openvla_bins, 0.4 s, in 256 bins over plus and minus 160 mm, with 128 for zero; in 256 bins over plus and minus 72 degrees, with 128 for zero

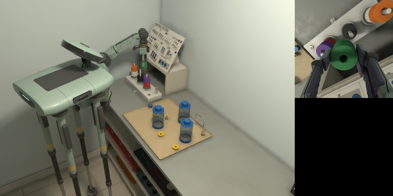R -30 -281 2155, 0 83 56, 7 -56 82, 51. Base. Camera 1243, 0 -82 -57

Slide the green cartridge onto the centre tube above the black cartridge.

128 125 139 128 128 128 96 128 128 128
